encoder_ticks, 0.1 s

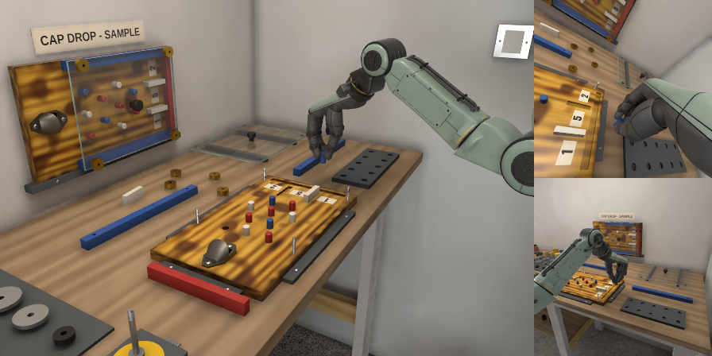R joints -26 4 117 -4 -83 7, 531 229 103, 1 2 -100, 95 32 1, 2, tips 20 45 149, 31 69 150, 8 65 149, -14 51 68. Torso joints 741. Base. Camera -375 684 455, 87 -30 -39, -32 -95 0
1752,2089,3374,2006,1109,2125,2,20,45,149,31,69,150,8,65,149,-14,51,68,741,0,0,2048

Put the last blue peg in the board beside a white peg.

1654,2091,3370,1940,1104,2223,0,21,55,145,30,62,148,8,61,147,-14,51,67,741,0,0,2048
